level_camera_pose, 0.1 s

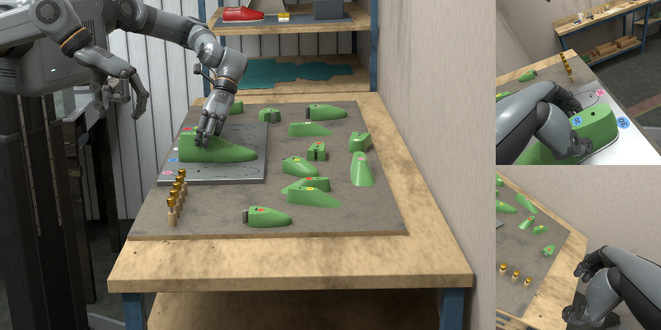R -264 345 1364, 1 100 0, 99 -1 -15, 53, tips 17 12 124, 27 81 125, 6 81 124, -13 41 66. L -144 549 1833, -34 94 1, 4 0 100, 40, tips 16 -17 124, 26 -71 125, 6 -74 125, -13 -42 57. Base. Camera 634, -1 32 95, 100 4 0
R434586591501600500599499485053t500500500i500500500m500500500r500500500 L464637708466594501504500600040t500500500i500500500m500500500r500500500 B500500500

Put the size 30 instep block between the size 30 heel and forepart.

R438587602501600500600499505031t500512500i499489500m500488500 L464637708466594501504500600042t500501500i500497500m500497500
